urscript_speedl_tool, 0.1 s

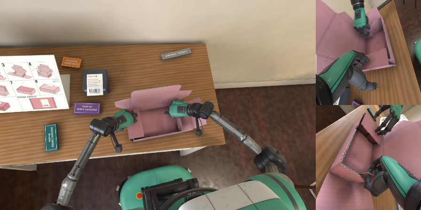R 211 1067 322, -4 97 26, -100 -4 3, 0, tips 17 35 106, 19 53 107, 7 46 61, -10 43 56, -22 42 51. L -24 1017 238, -5 100 6, -83 -1 -55, 78, tips 15 -3 124, 21 -91 126, 3 -100 127, -12 -92 122, -28 -93 108. Base. Camera 1105, 12 94 32, 99 -13 0

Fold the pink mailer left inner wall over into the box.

speedl(in_tool([0.000, 0.000, 0.000, 0.00, 0.00, 0.00]), a=5) # right
rq_move(237) # right
set_thumb([0.000, -0.055, 0.009]) # right
set_index([-0.010, 0.058, -0.001]) # right
set_middle([0.000, -0.019, 0.034]) # right
set_ring([0.001, -0.013, 0.022]) # right
set_little([-0.004, -0.010, 0.010]) # right
speedl(in_tool([-0.002, -0.001, 0.011, 0.00, 0.00, 0.00]), a=5) # left
rq_move(53) # left
set_thumb([0.000, 0.000, 0.000]) # left
set_index([0.000, 0.000, 0.000]) # left
set_middle([0.001, 0.019, 0.000]) # left
set_ring([0.000, 0.000, 0.000]) # left
set_little([0.000, 0.000, 0.000]) # left
set_base([0.000, 0.000, 0.00])
